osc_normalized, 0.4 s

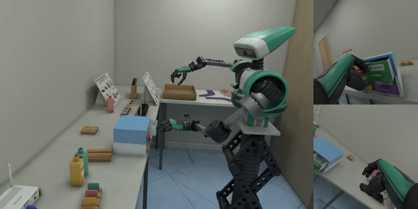R 435 -336 365, 34 3 -94, 94 9 34, 26, tips 15 27 124, 23 67 125, 7 67 125, -10 40 66, -22 39 59. L 513 -59 118, 82 1 -57, -50 -45 -74, 20, tips 15 -29 124, 23 -64 126, 6 -64 125, -10 -40 66, -22 -39 60. Base. Camera 429 1399 719, 8 -95 -29, -100 -9 4

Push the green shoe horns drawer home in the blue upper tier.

[0.000, 0.000, 0.000, 0.000, 0.000, 0.000, 0.46, 0.000, 0.000, 0.000, 0.000, 0.000, 0.000, 0.000, 0.000, 0.000, 0.000, 0.000, 0.000, 0.000, 0.000, 0.000, 0.261, -0.033, 0.000, 0.000, 0.000, 0.000, 0.58, 0.000, 0.000, 0.000, 0.000, 0.000, 0.000, 0.000, 0.000, 0.000, 0.000, 0.000, 0.000, 0.000, 0.000, 0.000, 0.000, 0.000, 0.000]
